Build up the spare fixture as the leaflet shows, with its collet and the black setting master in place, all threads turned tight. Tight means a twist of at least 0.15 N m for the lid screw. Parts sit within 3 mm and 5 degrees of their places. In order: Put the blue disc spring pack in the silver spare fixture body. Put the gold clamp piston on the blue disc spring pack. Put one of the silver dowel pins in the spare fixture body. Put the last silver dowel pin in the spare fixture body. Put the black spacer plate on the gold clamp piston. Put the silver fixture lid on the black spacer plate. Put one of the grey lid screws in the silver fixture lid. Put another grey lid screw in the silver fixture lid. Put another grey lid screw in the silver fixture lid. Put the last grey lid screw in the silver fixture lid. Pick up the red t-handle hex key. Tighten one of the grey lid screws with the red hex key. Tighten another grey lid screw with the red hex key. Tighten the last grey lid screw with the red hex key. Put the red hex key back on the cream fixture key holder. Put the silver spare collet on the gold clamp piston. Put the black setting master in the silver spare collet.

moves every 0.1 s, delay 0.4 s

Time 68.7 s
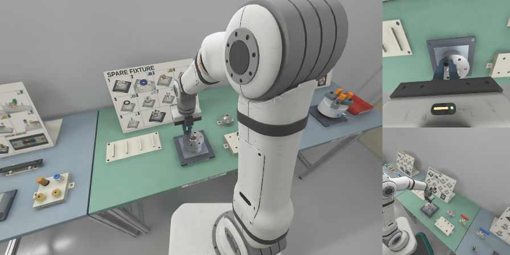C550 R494639360500600500596500530012e521520295

hold
hold
R500500500
hold
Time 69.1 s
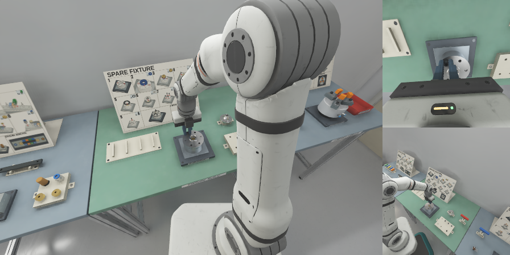C550 R494641360500600500596500530012e521521296

hold
hold
R500500500500500500510
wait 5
R500493500
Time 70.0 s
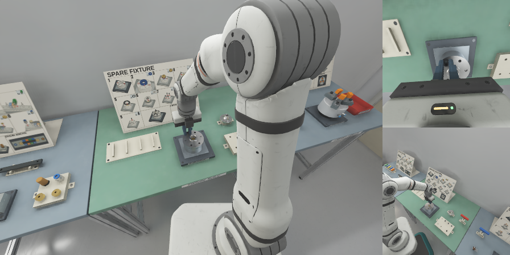C550 R494641360500600500596500530016e521521296

R501484500
R510476501
R521473503
R537481506
R548492508
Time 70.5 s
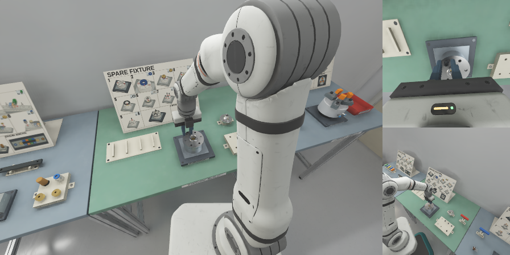C550 R494640360500600500596500530022e521521296

R554501509
R555506509500500500505
R555508509
R555508509
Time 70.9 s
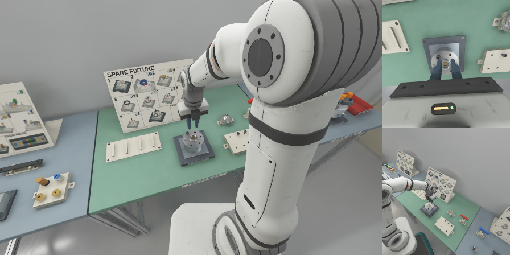C550 R503631361500600500596500530022e526518290

R555508508
R554510508
R550513508
R542517507
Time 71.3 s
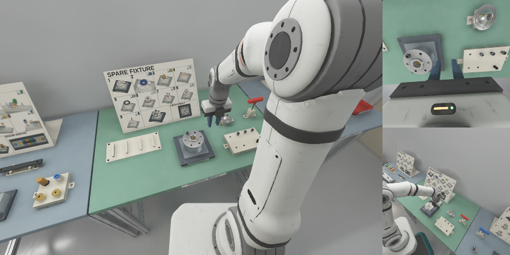C550 R525632365499600500596501529027e532518291

R529520504
R516521503
R506516501
R501510500
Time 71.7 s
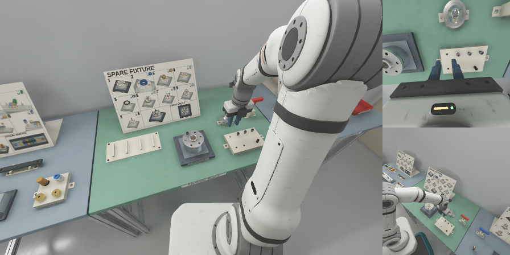C550 R547636368499600500596501529027e539520297

R500504500
hold
hold
hold
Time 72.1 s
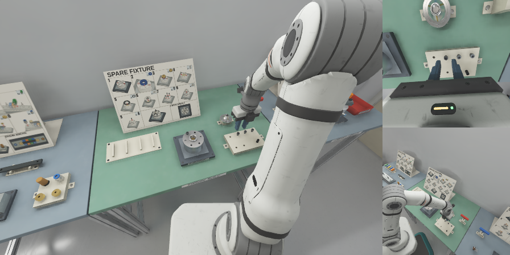C550 R556644369500600500596500529027e543523303

R500504499
R499510498
R499515498
R499517499
R500515500
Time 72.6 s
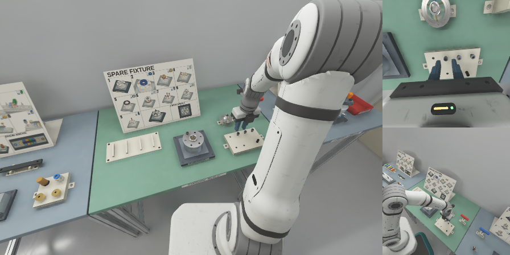C550 R556645369500600500596500529027e543523304

R500510500
R500505500
hold
hold
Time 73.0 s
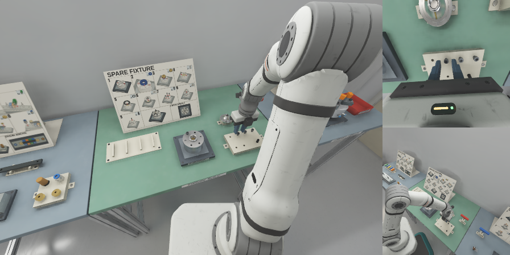C550 R555651369500600500596500530027e543525307

R500499500500500500480
hold
hold
hold
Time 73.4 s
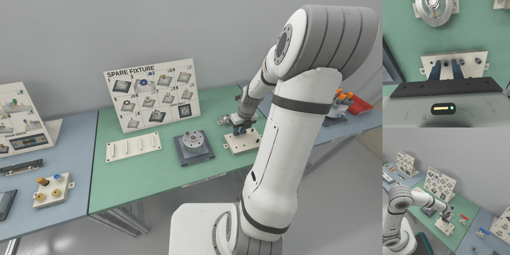C550 R555654369500600500596500529027e544526309

hold
hold
hold
hold
R500493500
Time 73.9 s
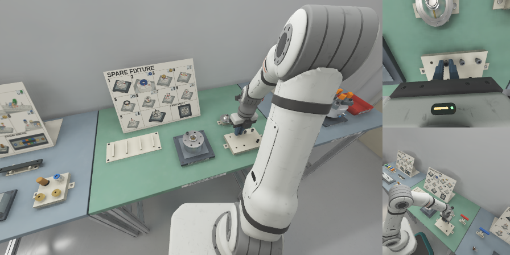C550 R555654369500600500596500529012e544526309

R500484500
R496473499
R490466498
R477464497
R465468495
R455476494
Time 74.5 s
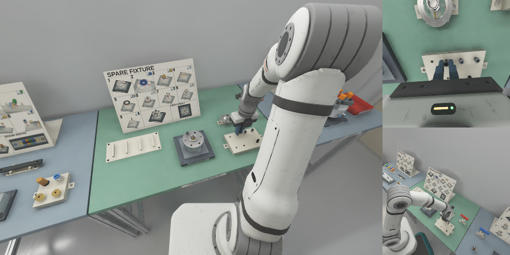C550 R555651369500600500596500529012e543525307

R451482493
R449486493
R449488493
R448490493
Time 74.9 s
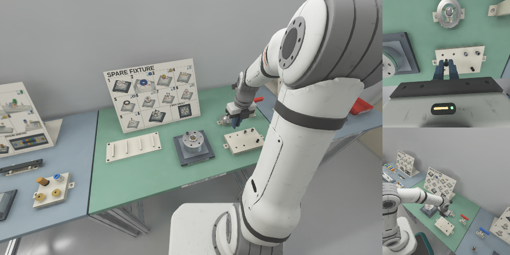C550 R546637368500600500596500529012e538520296

R449493493
R453499494
R460506496
R474514498
